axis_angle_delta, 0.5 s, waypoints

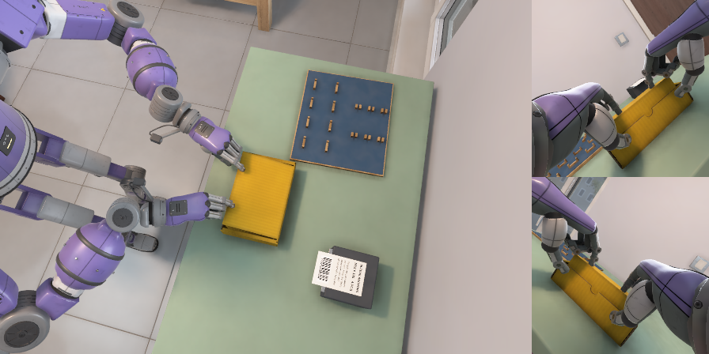R 528 -46 73, 55 16 -82, 79 23 57, 23, tips 15 24 124, 13 81 125, 6 43 74, -10 40 66. L 539 72 74, 52 -23 -82, -75 33 -57, 23, tips 15 -24 124, 17 -80 126, 6 -44 74, -10 -40 66. Base. Camera 698 -223 912, -8 31 -95, 99 17 -3

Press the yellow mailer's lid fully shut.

right position: 0.0 -0.3 -3.1; rotation: -0.27 0.96 -0.07 4.9; gripper: 0.8; thumb: 0.0 0.0 0.0; index: 0.6 -4.1 -1.1; middle: 0.0 0.0 0.0; ring: 0.0 0.0 -0.1
left position: -0.2 -0.2 -3.1; rotation: 0.41 0.91 -0.09 5.0; gripper: 0.7; thumb: -0.1 0.0 0.0; index: 0.3 4.0 -1.1; middle: 0.0 0.0 0.0; ring: 0.0 0.0 0.0
base: 0.0 0.0 0.0
